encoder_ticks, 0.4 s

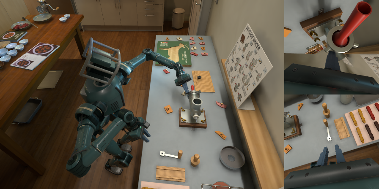R joints 119 63 -89 130 -88 87 60, 407 -214 227, 49 7 -87, 14 -99 0, 23. L joints 76 74 -75 99 -44 39 80, 543 260 172, 53 -76 -38, 74 19 65, 0. Torso joints 306. Base. Camera 597 -687 1118, -27 63 -73, 94 35 -5
3402,2767,1036,3529,1044,3037,2732,23,2913,2893,1193,3173,1552,2490,2958,0,306,0,0,2048

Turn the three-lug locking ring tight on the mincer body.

3402,2768,1037,3531,1044,3038,2734,23,2822,2906,1198,3172,1616,2458,2837,0,307,0,0,2048
